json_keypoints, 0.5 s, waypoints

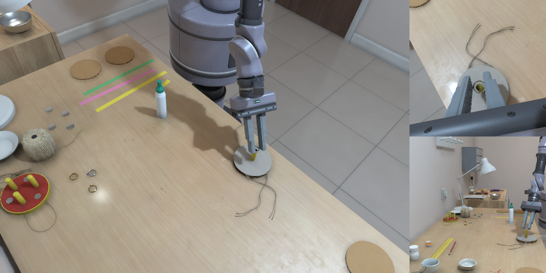R 475 -295 78, 53 -23 -82, -40 -92 0, 21. Camera 715 -764 731, -43 46 -78, 68 73 6
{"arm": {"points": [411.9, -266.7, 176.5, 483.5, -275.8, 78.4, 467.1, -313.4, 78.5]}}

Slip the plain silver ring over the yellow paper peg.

{"arm": {"points": [412.5, -266.8, 138.2, 483.2, -278.0, 40.2, 468.6, -311.5, 40.3]}}
